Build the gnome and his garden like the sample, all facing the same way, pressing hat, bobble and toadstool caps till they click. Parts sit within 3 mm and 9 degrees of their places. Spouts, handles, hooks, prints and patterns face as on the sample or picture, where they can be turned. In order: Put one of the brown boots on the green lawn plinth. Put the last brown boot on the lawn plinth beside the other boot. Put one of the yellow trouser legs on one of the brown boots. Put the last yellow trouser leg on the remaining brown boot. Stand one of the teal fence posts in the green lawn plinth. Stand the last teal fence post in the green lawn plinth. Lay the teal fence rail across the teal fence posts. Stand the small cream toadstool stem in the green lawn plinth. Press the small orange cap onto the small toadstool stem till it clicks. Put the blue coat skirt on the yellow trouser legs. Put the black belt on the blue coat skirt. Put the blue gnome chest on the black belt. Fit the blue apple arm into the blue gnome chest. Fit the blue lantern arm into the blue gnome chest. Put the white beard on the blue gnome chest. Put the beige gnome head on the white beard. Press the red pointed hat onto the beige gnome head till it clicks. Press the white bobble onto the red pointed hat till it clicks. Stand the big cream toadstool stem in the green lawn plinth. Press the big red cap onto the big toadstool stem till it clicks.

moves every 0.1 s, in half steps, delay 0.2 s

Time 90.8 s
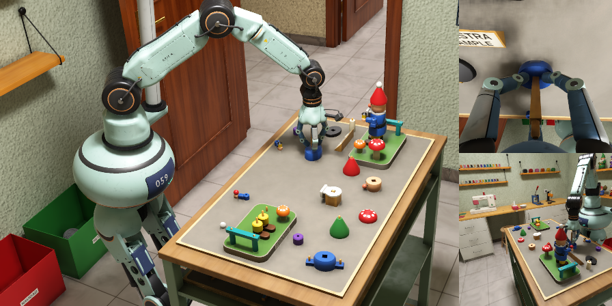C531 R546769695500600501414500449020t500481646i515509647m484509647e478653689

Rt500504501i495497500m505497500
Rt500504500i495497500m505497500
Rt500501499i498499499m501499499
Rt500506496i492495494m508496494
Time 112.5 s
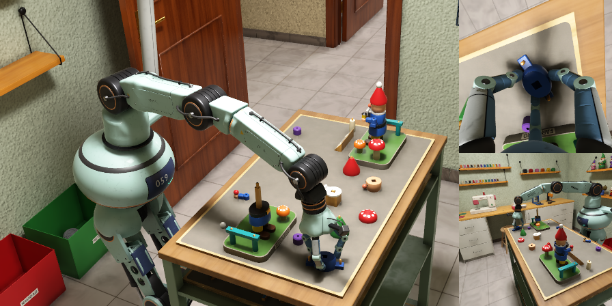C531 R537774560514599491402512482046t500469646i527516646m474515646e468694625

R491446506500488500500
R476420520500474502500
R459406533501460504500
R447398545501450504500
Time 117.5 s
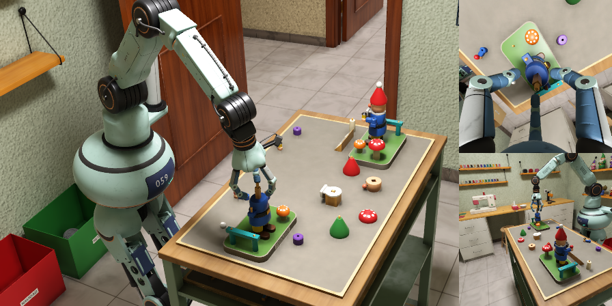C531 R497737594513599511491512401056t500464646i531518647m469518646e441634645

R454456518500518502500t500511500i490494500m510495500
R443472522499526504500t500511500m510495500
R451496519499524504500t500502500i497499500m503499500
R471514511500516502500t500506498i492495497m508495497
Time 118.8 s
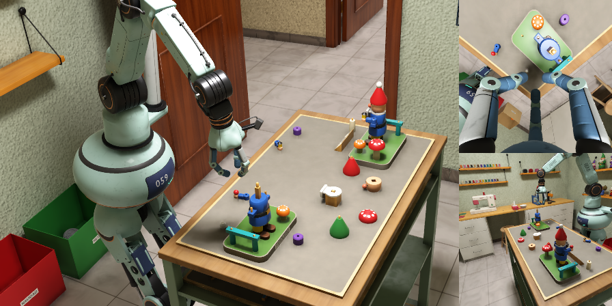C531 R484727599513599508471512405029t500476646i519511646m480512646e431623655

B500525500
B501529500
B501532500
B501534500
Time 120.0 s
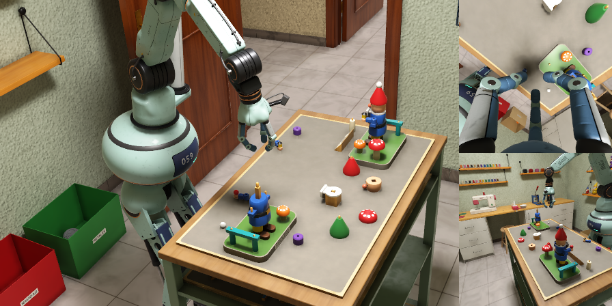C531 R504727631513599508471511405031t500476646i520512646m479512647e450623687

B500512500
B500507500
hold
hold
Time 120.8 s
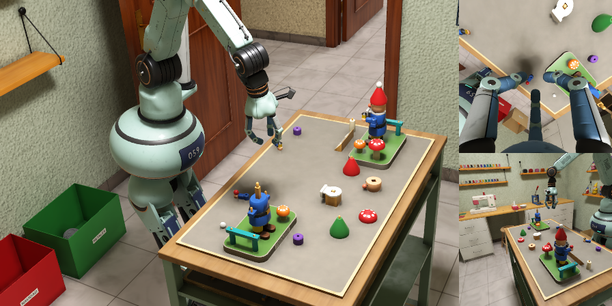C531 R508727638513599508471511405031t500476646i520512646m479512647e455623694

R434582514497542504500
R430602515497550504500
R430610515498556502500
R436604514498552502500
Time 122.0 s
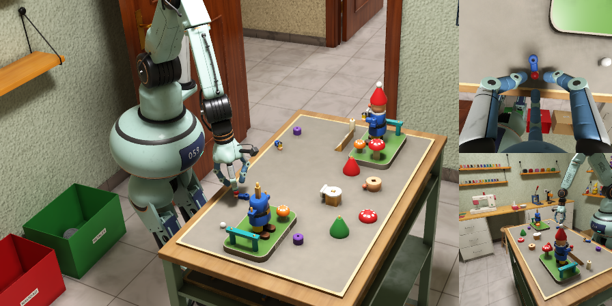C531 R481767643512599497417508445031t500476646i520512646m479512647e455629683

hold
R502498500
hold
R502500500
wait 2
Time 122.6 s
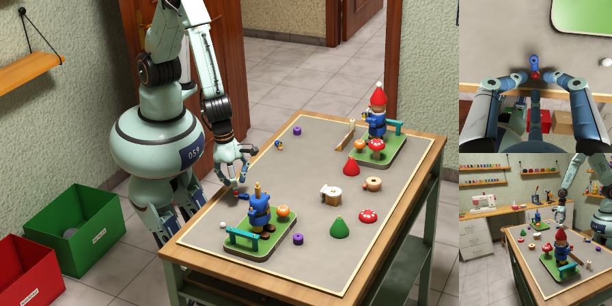C531 R481767643512599497417508445031t500476646i520512646m479512647e456629684

hold
R500514500
R500526500500502500500
R500530500
R500526500
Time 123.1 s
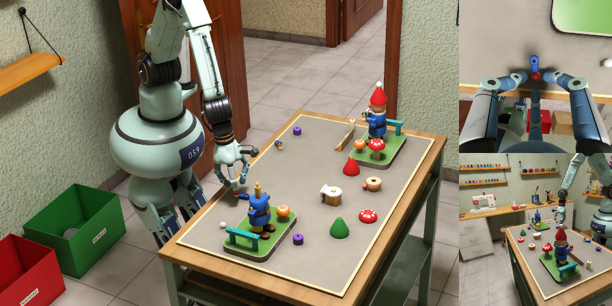C531 R481769643512599497417508445031t500476646i520512646m479512647e456630683

R500520500
R500514500
R500508500
hold
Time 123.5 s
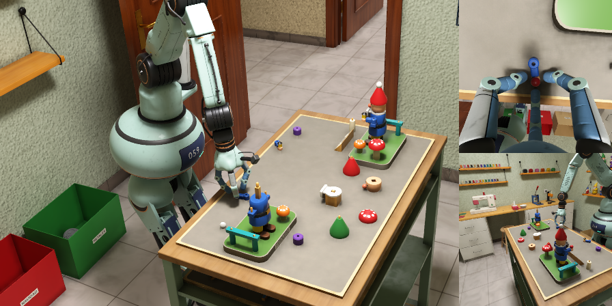C531 R481774643512599497417508445031t500476646i520512646m479512647e458633679

hold
Rt500506500i495497500m506497500
Rt500512500i490494500m511494500
Rt500512500i490494500m510494500
Rt500503499i496498498m505497498
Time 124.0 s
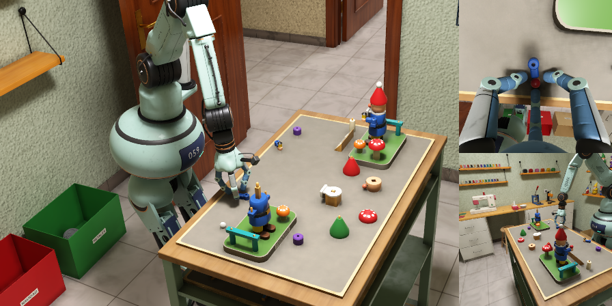C531 R481775643512599496417508445029t500477647i519511647m481511647e459634678

Rt500504497i493496495m508495495
Rt500508495i489493493m512493492
Ri489494495m510495495
Ri490495495
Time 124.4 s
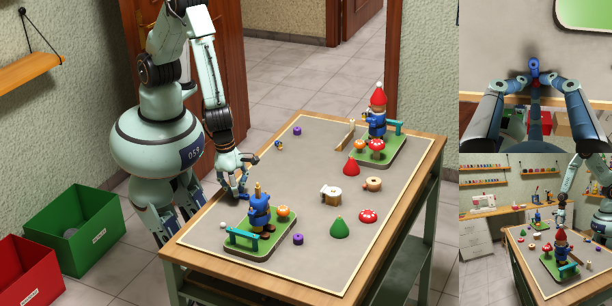C531 R481775643512599496417508445013t500485646i513507646m488507646e459634678

Rt500507497
hold
hold
R501472494500492500500
R505442487500480502500
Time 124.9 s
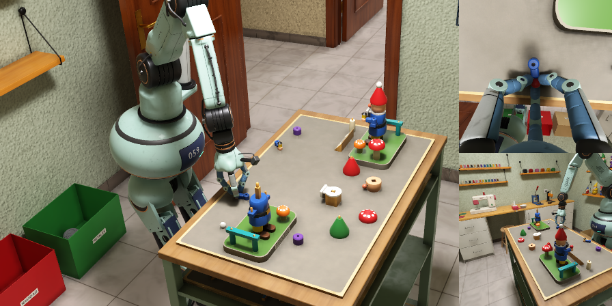C531 R481775643512599496417508445011t500486646i512507646m489506646e459634678

R511420465497456506500
R517410442496434509500
R520410430496422509500
R520418428498416510500
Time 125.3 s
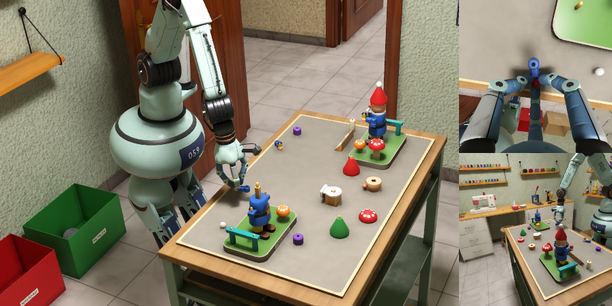C531 R483761638510599497432505427011t500486646i512507646m489506646e454628685

R522426431498414508500
R522430431500414508500
R521432433500414508500
R519436434501414506500
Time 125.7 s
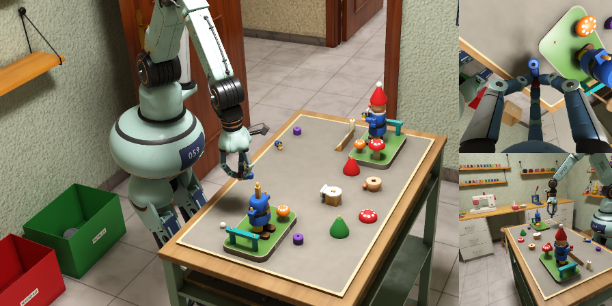C531 R486746625505600500480501402011t500486646i512507646m489506646e453628685

R519438434503414507500
R521438435505414507500
R521440433505414505500
R522442429507412503500
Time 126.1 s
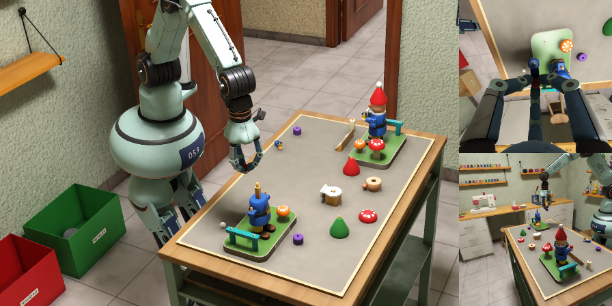C531 R490731611499600502544503410011t500486646i512507646m489506646e456632679

R523452425507414503500
R525470421507418503500i491494495m510496495
R525508425509422504500
R520548437510428502500
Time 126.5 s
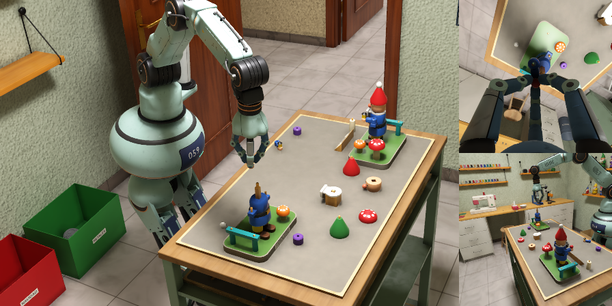C531 R495718596494600505589508455011t500486646i512507646m489506646e460643669

R515580456510430502500
R507594475510434502500
R504586489508448500500
R503564494504464499500
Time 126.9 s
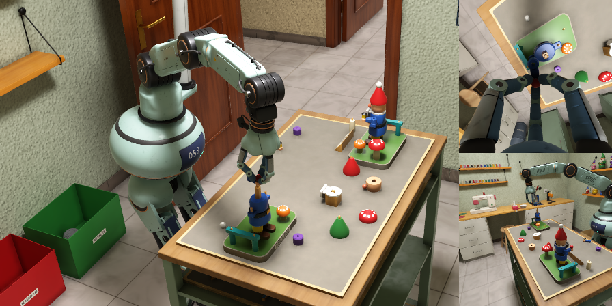C531 R499725582488599508599511510011t500486646i512507646m489506646e466666654

R502532498502482500500
hold
hold
R500500500
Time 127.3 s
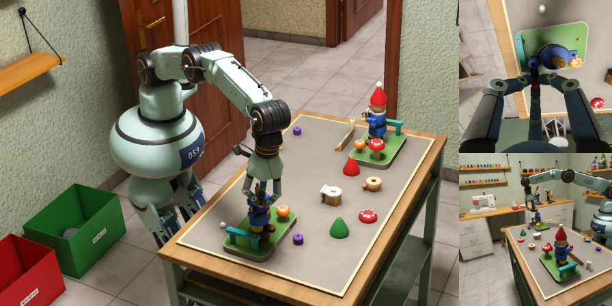C531 R499739581486599509592510538011t500486646i513507646m489506646e468673652

hold
R500504500
R500508502498502500500
R500512502
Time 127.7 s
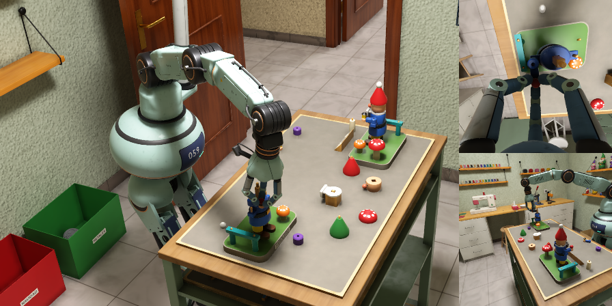C531 R499740581486599509592510538011t500486646i513507646m489506646e468673652

R500510500
R500512500
R500512500
R500512500
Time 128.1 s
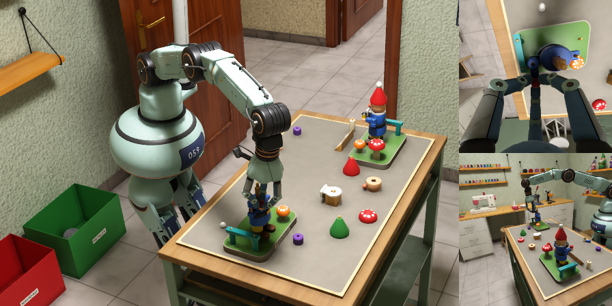C531 R499742581486599508592510537011t500486646i513507646m489506646e468672652

R500512498
R500512498
R502512498
R502510498
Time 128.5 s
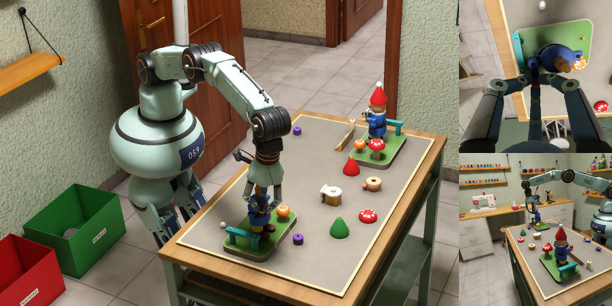C531 R499744581486599508592510537011t500486646i513507646m489506646e468673652

hold
hold
Rm508495496
Rt500503499i495497498m504498498
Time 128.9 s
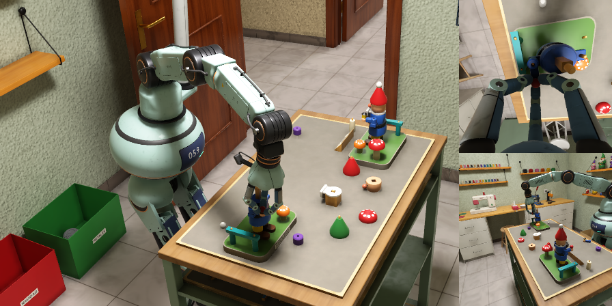C531 R500746580486599508592510537011t500486646i513506646m489507646e468674652

R500500500t500499500i501500500m500501500
Rt500498500i502501500m498501500
Rt500496500i503502500m497502500
hold
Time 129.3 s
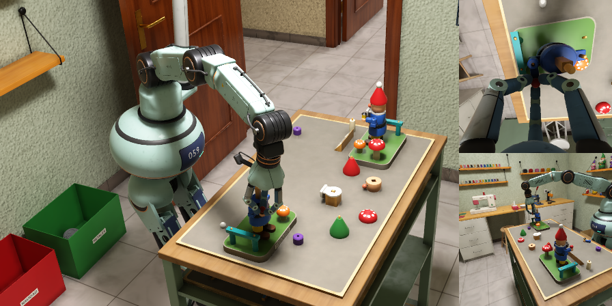C531 R500746580486599508592510537013t500486646i513507646m488507646e468674652

Rm497502500
Rt500499500i501501500
Rt500499500i501501500m498501500
R500494500
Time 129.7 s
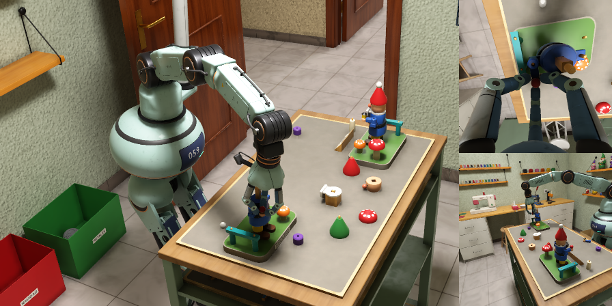C531 R500746580486599508592510537020t500482646i516509646m485509646e468674652

R500472500498502500500
R500446502
R502418513500504498500
R503404527500506498500t500495500i504503500m496502500
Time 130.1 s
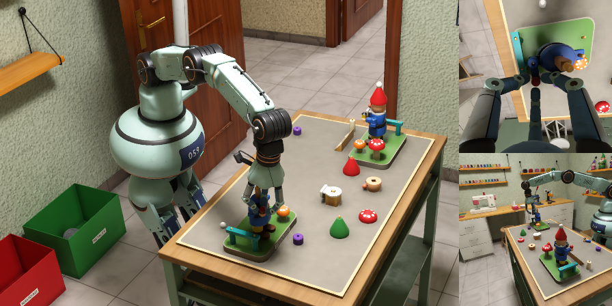C531 R500744580486599507593510536022t500481646i517509646m483510646e468673652

R506410552500508498500
R512434576500510498500
R517466601500510500500
R518498618500512500500
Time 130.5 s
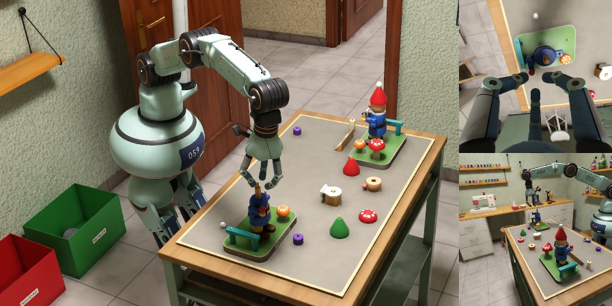C531 R501724589488599508594509532030t500477646i520512646m480511646e466654662

R519522622500512498500
R520536620502512498500
R518544620502514498500
R518544618502514498500
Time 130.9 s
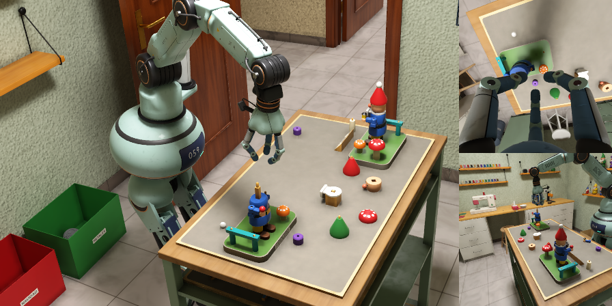C531 R504723610489599508597509524032t500476646i521512646m479512646e465640675

R518544618503514496500
R518546618500514498500
R518544616500514498500
R520544618502514498500
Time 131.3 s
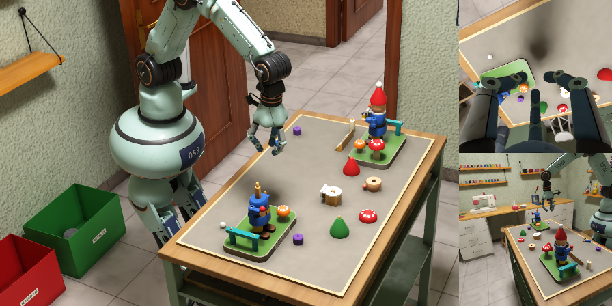C531 R508733636492599509599507514032t500476646i521512646m479512646e464630688

R518544616503514496500
R518546616503514496500
R518544616502514498500
R518546620502512498500
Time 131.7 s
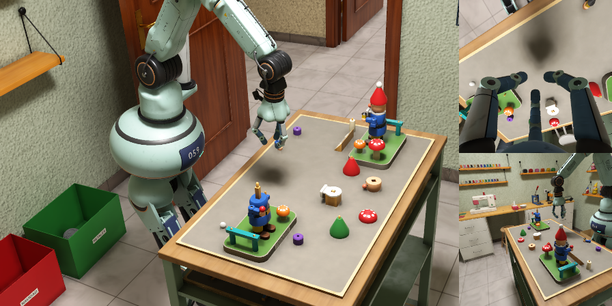C531 R512743662494599510600506503032t500476646i521512646m479512646e464626698

R518546618502510498500
R519548614502510498500
R517550603502510498500
R515548589502508498500
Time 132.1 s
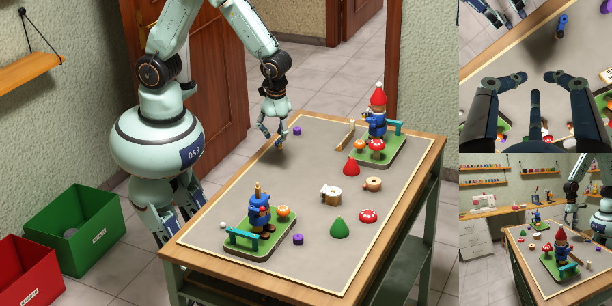C531 R516754691495599511600505493032t500476646i521512646m479512646e470626708

R512544565502506498500
R506538542
R502522519500502498500
R501508506
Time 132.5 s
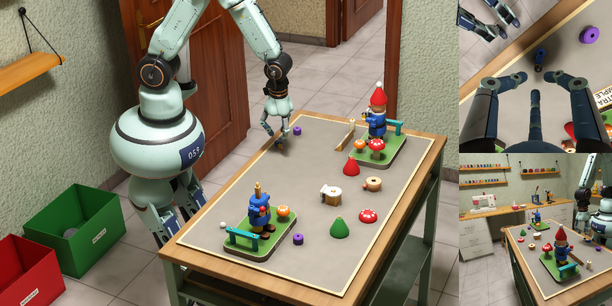C531 R519763707496599511599505488032t500476646i521512646m479512646e476629711

hold
hold
R500514498502498500500
R500528500
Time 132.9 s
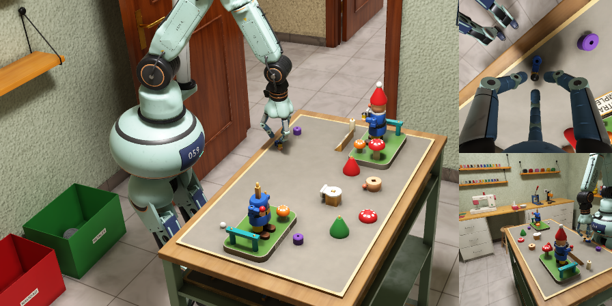C531 R519766709497599512599504487032t500476646i521512646m479512646e478630712

R500532500
R498528500502500500500
R498522500
R500516500
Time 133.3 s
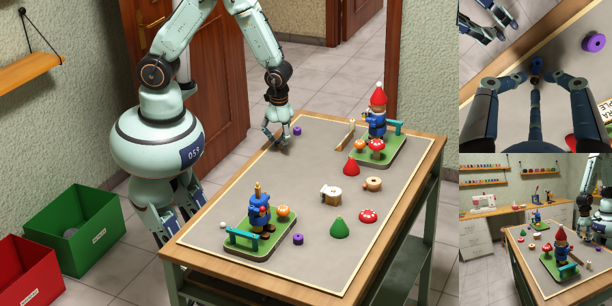C531 R519771709497599512599505488032t500476646i521512646m479512646e481633711

hold
hold
Rt500504500i497498500m504498500
hold
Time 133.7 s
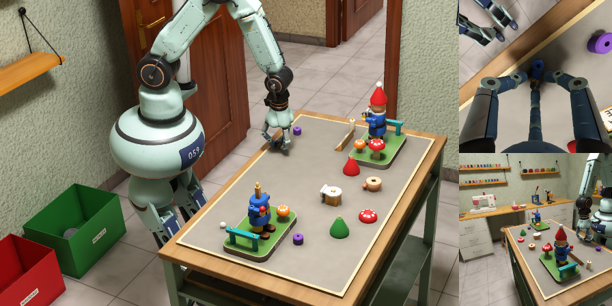C531 R519775709497599513599505488032t500476646i521512646m479512646e484635710

Ri497498500m504498500
Rt500504500i496498500m504498500
Ri496498500m504498500
Rt500504500i496498500m504498500
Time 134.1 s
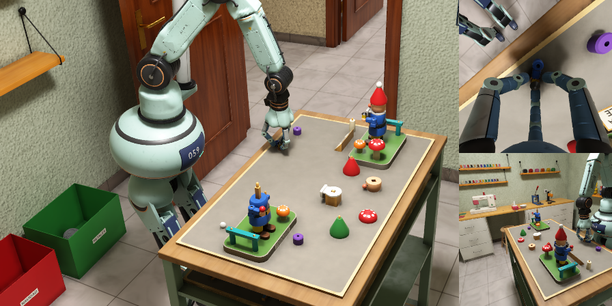C531 R519774709497599513599505487025t500480646i518511646m483510646e484635710

Rt500504500i496498500m504498500
Ri496498500m504497500
Rt500504500i496497500m504497500
Rt500499500i499499499m501499499
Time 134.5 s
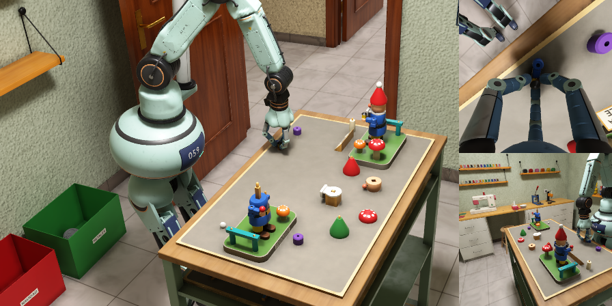C531 R519774709497599513599505487014t500485646i513508646m488507647e484635710

Rt500503498i496497497m505497497
Rt500506497i491495495m509495495
Rt500507497i491495495m509495495
hold
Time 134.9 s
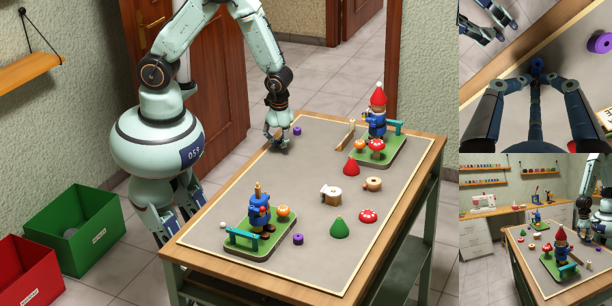C531 R519774709497599513599505487012t500485646i512507646m489506647e484635710

hold
R500476492500498500500
R500450480500496500500m508496496
R496440448500490498500
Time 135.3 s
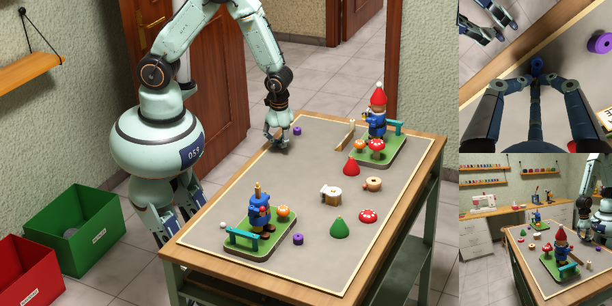C531 R519774709497599513599505487010t500486646i512507646m490505646e484635710

R492442413500484498500
R491450390500480500500t500507497i494493496m502498498
R489454378500476500500i495492497m499500500
R489462376498474500500
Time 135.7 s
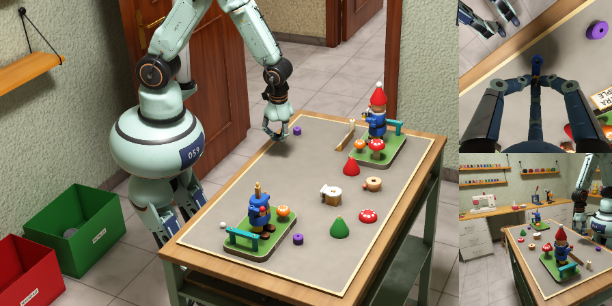C531 R518763699497599513600503495005t500486646i509508645m495503644e475629707

R489466376498474498500i496491496
R490468374498472498500
R488468373498472500500m504498498
R490468374498472500500
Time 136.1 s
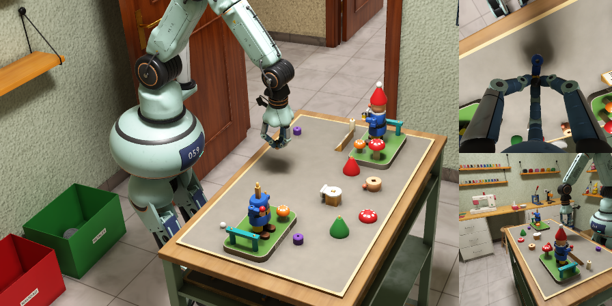C531 R516754672496599513599502513006t500487646i509508646m494503644e470629698

R489468376498470500500
R488468373498470498500i496491497m502499499
R489470376498472498500
R490470374498476500500
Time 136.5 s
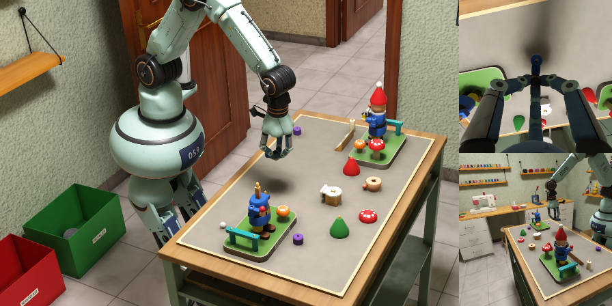C531 R514746644495599512594500534005t500486646i510507645m495503643e468634687

R489472376498476500500
R490478382498480500500
R490486394498484500500
R493500419498488500500
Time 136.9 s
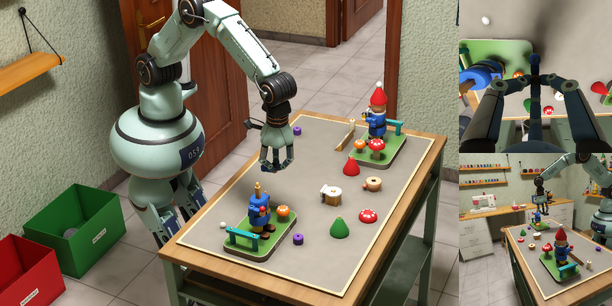C531 R512740617494599511585499552005t500486646i511507646m495503643e469643674

R496510446498492498500
R499510473i495491495m500499499
R500504492498498500500
hold
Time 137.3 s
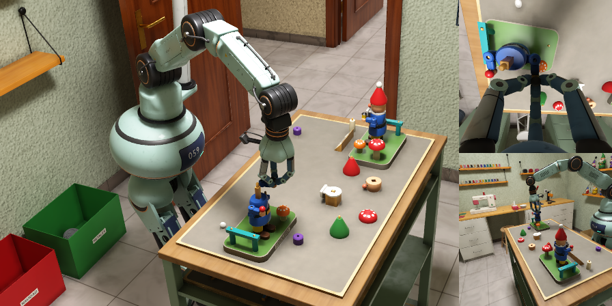C531 R510739598494599510580498560005t500486646i511507646m495503643e469655663

hold
R500500500500502500500t500504498i497494498m498501502
R500500498500506500500
R502502498500512502500t500505497m501500500
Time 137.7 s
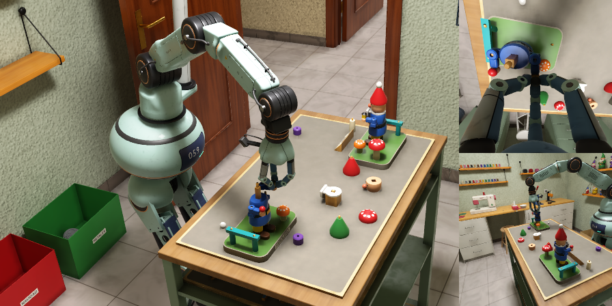C531 R510739598494599510579499561005t500486646i511507646m495502643e469655663

R502502498500514502500t500503499i498497499m499501501
R503502496500514502500
R503502496500514502500t500503499
R502504498500514502500i498496498m499501500
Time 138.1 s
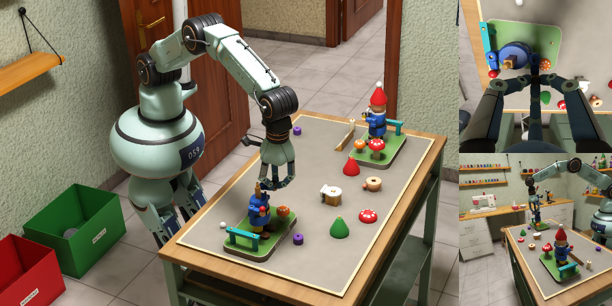C531 R510740598494599510584500555007t500486646i512507646m494503644e470656663

R502508500
R500510500
R500512500
R500512500
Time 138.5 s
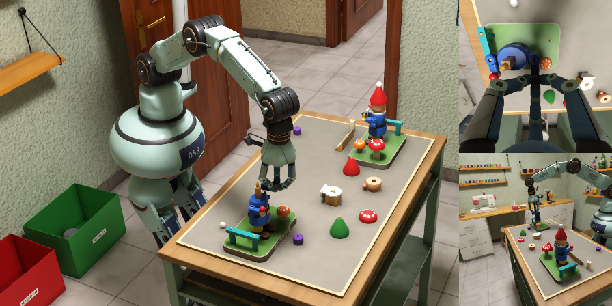C531 R511740597493599510588501547008t500486646i512507646m493504645e470657662

R500512500
R500510498
R500510498
R502512498
